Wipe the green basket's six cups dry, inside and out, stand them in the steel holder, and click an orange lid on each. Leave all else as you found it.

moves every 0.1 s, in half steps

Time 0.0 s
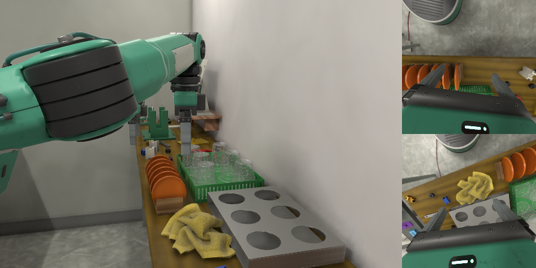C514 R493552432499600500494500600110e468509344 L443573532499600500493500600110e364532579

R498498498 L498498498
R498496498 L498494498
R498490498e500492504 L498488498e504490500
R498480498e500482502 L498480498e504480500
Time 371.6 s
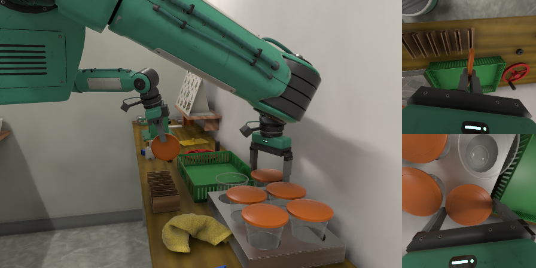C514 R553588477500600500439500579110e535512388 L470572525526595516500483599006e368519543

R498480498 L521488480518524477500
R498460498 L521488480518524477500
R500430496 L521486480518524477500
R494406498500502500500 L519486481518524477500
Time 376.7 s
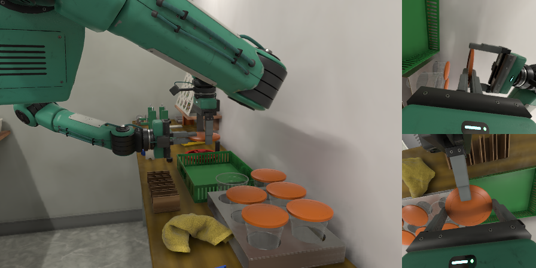C514 R505564496500600500478500598102e526510406 L499561496598500522500400500006e362542521

hold
L500498498500500500500
R498498498
L490498495
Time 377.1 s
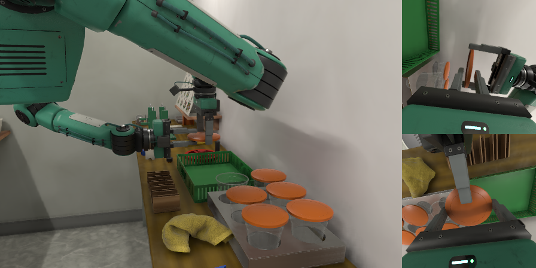C514 R505564496500600500478500597102e526510406 L499561496598500522500400500026e362543521

L475498492
L453492491
L429484493e451460518
R503500492500498500500 L416478502500500500540e442442530
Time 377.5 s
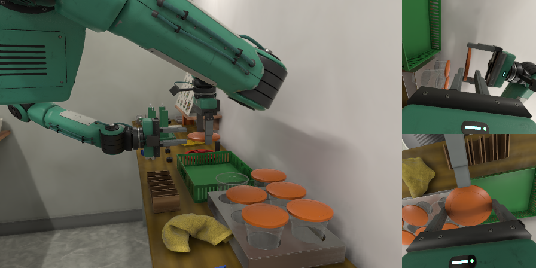C514 R505564496500600500478500597102e526510406 L489559495597500522500400500026e354537523

R511504483500492500500e511496487 L415474518500500500540e442428536
R522508468500486500500e522496472 L429478523500500500540e454430533
R538514449500478500500e531500454 L451490518500500498540
R548520436500472500500e534504439 L473498508502500498533
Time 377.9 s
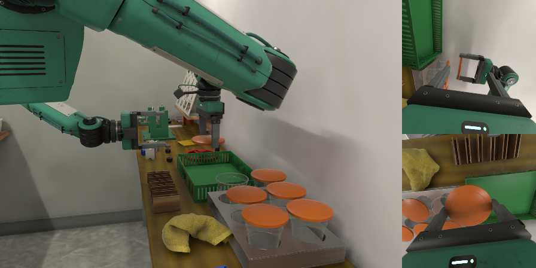C514 R510566489500600500467500594102e531510399 L473555500598500522500400500097e344523529

R551522432500468500500e533504435 L490500503
R549524432500468500500e531502436 L498500498
R546522437500470500500e526500442
R538516447500476500500e520498450
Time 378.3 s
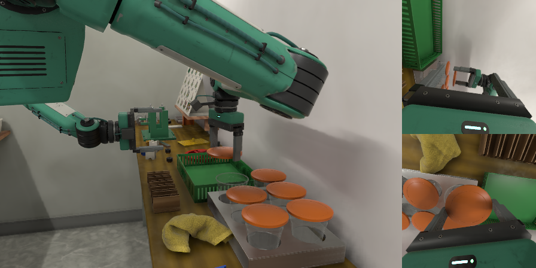C514 R521571475500600500446500584102e538510384 L472555500598500522500400499109e343522530

R527512462500484500500
R516506477500490500500
hold
hold
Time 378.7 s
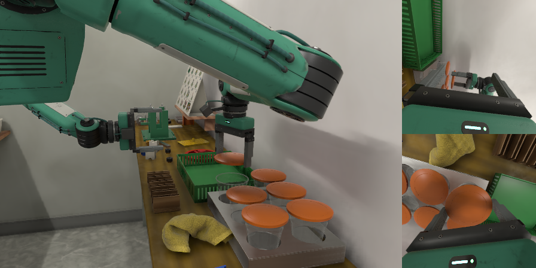C514 R525573470499600500438499579102e540510379 L472555500598500522500400499109e343522530

hold
hold
R500516498
R500536498
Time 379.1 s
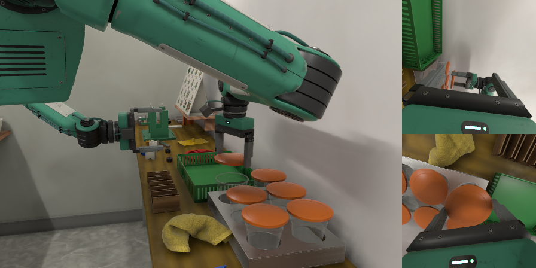C514 R525575470499600500439499579102e540511379 L472556500598500522500400499109e343522530

R500554498
R500562500
R500550498
R500530498
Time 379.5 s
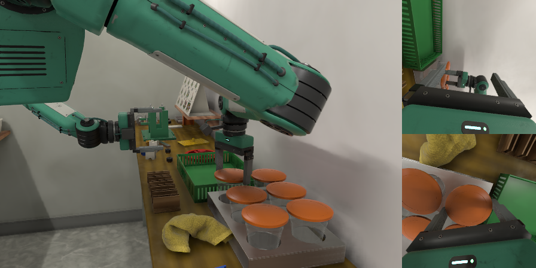C514 R525587470499600500439500579102e536516380 L472556500598500522500400499109e343522530

R500520498
R498518498
R498520498
R498524498500500500500
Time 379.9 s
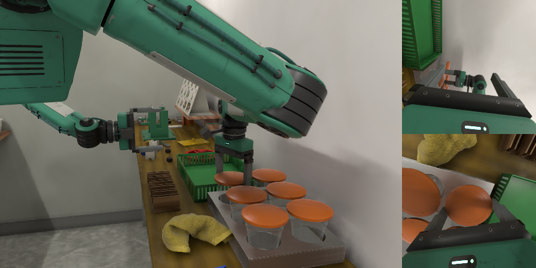C514 R525588470500600500439500579102e536517380 L472555500598499522500400499109e343522530

hold
R498522496
R498510496e502498498
R498496496
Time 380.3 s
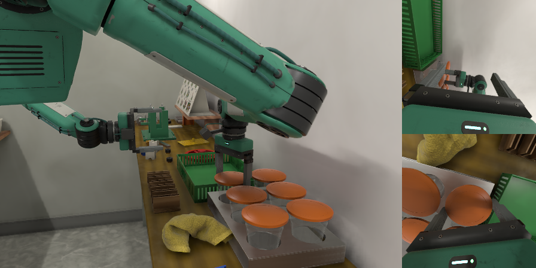C514 R525588470500600500439500579102e536517380 L472556500598499522500400499109e343522530

R498482496
R498474496
R498478496 L498496494500500500500
hold
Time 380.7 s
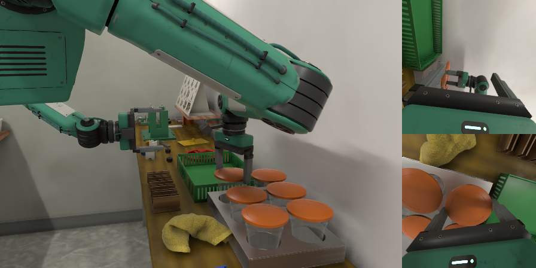C514 R525585470500600500439500579102e537515380 L472555500598500522500400500109e343522530

hold
hold
R500510498
R500518496
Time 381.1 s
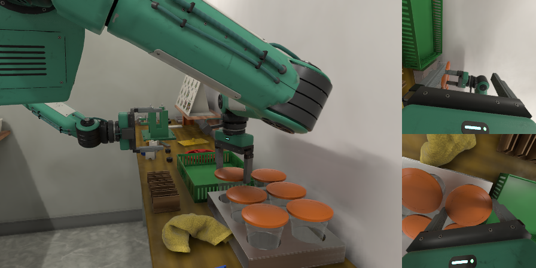C514 R525586470500600500439500579102e537515380 L472555500598500522500400500109e343522530

R498516496
R498508498502500500510
hold
R500498498500500500500
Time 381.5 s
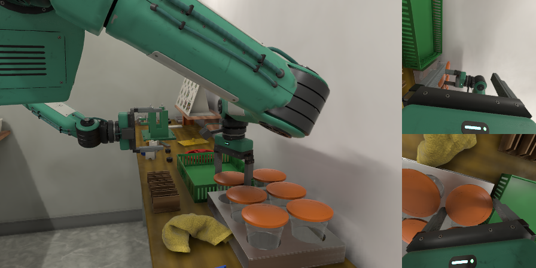C514 R525588470500600500439500579110e536517380 L472555500598500522500400500109e343522530

R500498498
hold
hold
R500496498
R500484498
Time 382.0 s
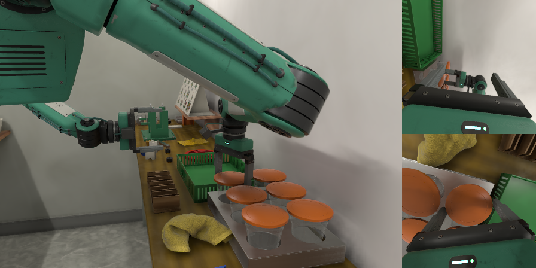C514 R525588470500600500439500579110e536517380 L472556500598500522500400500109e343522530

R500468496
R498444496
R495422492e520464497
R487414481
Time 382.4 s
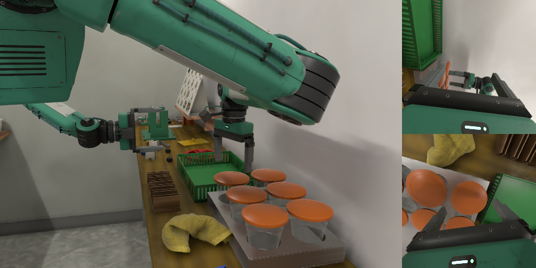C514 R525576470500600500439500579110e539512379 L472555500598500522500400500109e343522530

R477418466
R466426452
R462434445
R460438443
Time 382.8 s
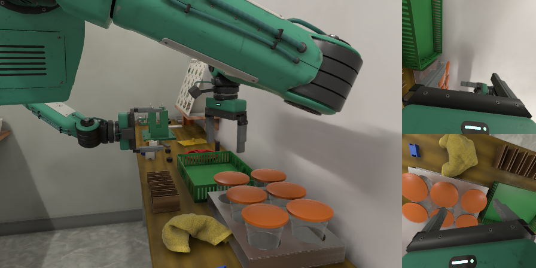C514 R517558459500600501439500579110e543506372 L472555500598500522500400500109e343522530

R460444445e514478471 L498498498
R469460458
R482474473
R491488487
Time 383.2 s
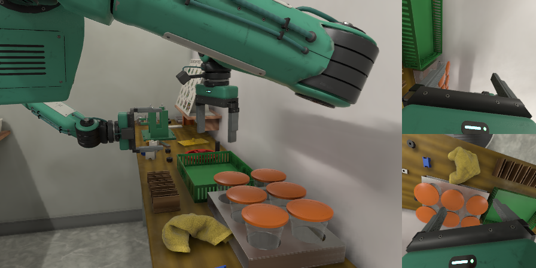C514 R511550452500600500439500579110e546503367 L472555500598500522500400500109e343521530

hold
hold
hold
hold
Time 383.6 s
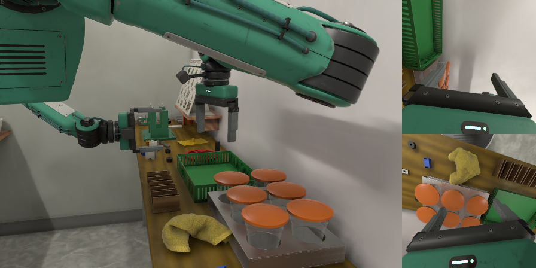C514 R511550452500600500439500579110e546503367 L472555500598500522500400500109e343521530

hold
hold
hold
hold
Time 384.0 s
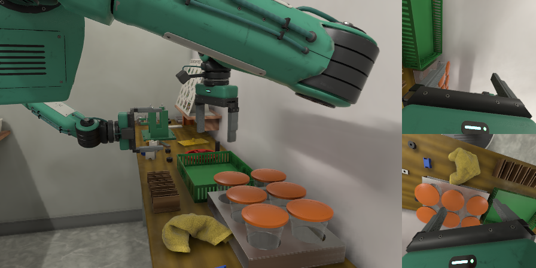C514 R511550452500600500439500579110e546503367 L472555500598500522500400500109e343521530

done
